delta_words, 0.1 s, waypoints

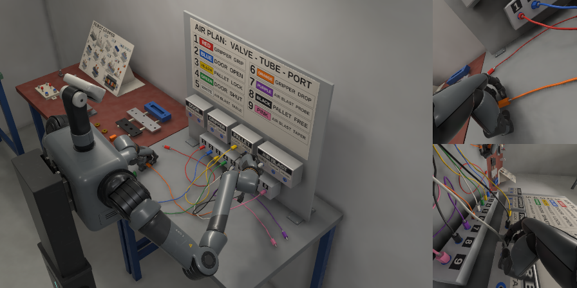R 165 1271 1405, 63 53 57, -56 -19 80, 0, tips 19 37 105, 25 55 107, 6 44 68, -13 40 61. L -316 1487 1644, 2 100 -1, -56 0 -83, 13, tips 17 -26 107, 26 -67 109, 6 -44 75, -13 -40 66. Base. Camera 1485, 0 63 77, 100 0 0

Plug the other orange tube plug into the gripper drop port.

R right 8 down 1 away 5 tipnear 1 open 1t500508498i499491495m500500499r500500499 L right 1 down 3 away 2 tipaway 0 close 2t500498501i500502501m500500500r500500500 B500500500
